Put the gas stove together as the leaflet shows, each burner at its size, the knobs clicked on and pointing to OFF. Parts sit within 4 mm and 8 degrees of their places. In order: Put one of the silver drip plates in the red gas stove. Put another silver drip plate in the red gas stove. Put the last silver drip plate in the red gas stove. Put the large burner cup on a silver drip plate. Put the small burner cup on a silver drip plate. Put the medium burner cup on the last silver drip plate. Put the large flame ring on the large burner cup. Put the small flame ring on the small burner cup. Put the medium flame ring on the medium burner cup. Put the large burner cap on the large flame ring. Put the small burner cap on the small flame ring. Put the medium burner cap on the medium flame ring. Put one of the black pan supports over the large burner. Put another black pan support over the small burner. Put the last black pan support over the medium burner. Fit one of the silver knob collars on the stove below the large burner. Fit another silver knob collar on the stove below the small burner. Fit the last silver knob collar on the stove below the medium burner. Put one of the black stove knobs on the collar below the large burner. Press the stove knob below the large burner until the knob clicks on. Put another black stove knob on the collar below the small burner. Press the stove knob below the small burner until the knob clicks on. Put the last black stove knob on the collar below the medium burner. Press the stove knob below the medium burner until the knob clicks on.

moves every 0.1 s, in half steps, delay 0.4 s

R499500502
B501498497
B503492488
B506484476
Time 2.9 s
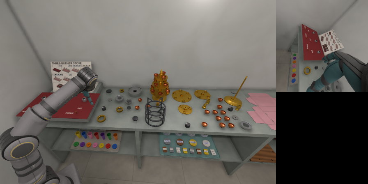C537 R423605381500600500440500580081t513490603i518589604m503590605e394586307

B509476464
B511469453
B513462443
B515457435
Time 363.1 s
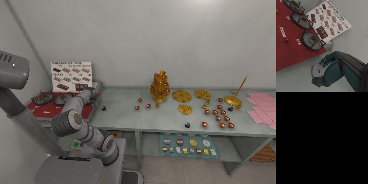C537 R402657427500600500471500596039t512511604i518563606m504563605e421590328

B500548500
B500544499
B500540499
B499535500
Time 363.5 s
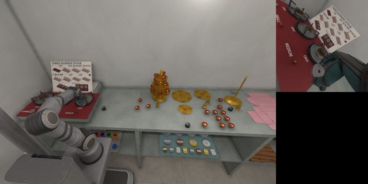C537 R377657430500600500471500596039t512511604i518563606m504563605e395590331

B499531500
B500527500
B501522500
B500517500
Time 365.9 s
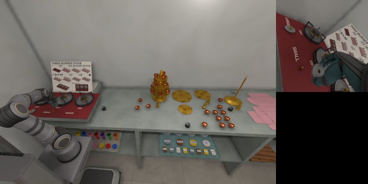C537 R319662434502600501461500592039t513511605i517563606m503563605e359589341

R502506501
R502502501
hold
hold
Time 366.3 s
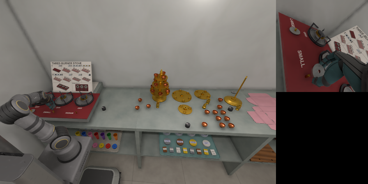C537 R313667434502600502458499591039t512512605i518563605m504563605e356589345

hold
R502500497
R500504493497500500500
R500506490
R500506490
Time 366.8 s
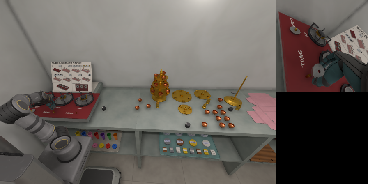C537 R313668434501600502458499591039t512511605i517563605m504563605e356589346

R500506490
R500506490
R500506493
R499506494
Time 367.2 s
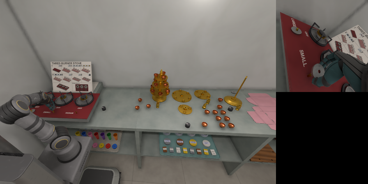C537 R313668433501600501458500591039t512511605i517563605m504563605e356589346

R501506496
R501506496
R501508498
R503510500
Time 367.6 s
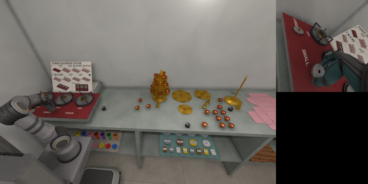C537 R313670431501600501458500591039t512511605i517563605m504563605e356589344

R502512501
R502512501
R502512501
R502512501
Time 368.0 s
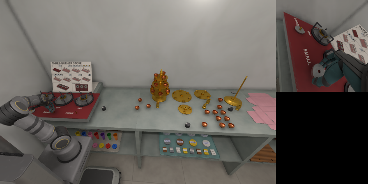C537 R312671430501600501458500591039t512511605i517563605m504563605e356589344

R503512502
R503512502
R502512501
R503512500
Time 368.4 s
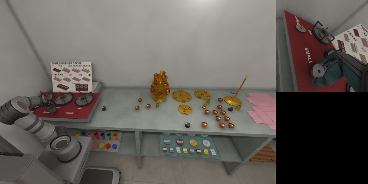C537 R312673430501600501458500591039t512511605i517563605m504563605e356589345

R502512501
R502508501
R502506501
hold
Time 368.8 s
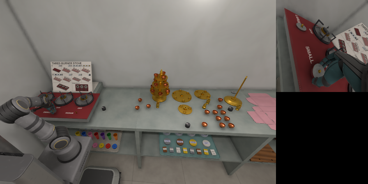C537 R312676430501600501458500591039t512511605i517563605m504563605e355589347

hold
hold
R502500501t501508499i500496499m500497499
R502502501t500501500i500499500m500499500
